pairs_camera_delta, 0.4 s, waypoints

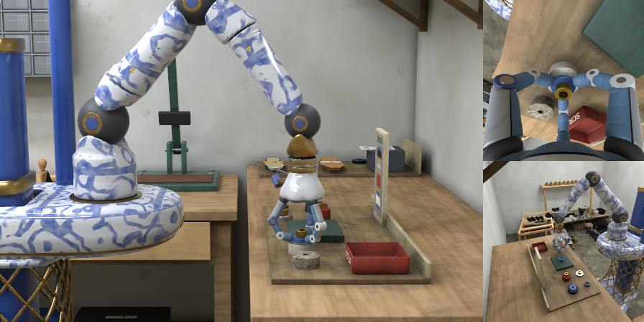R 126 168 1556, 1 99 16, 100 -2 5, 33, tips 0 -25 132, 21 12 131, -21 12 132. Base. Camera 457, 0 -99 -16

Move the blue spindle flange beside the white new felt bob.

position x=+0 y=+3 z=+1 grip=-15 thumb thumb_x=+0 thumb_y=+5 thumb_z=-2 index index_x=-7 index_y=-4 index_z=-3 middle middle_x=+7 middle_y=-4 middle_z=-4 | base forward=+0 left=+0 turn_left=+0.0
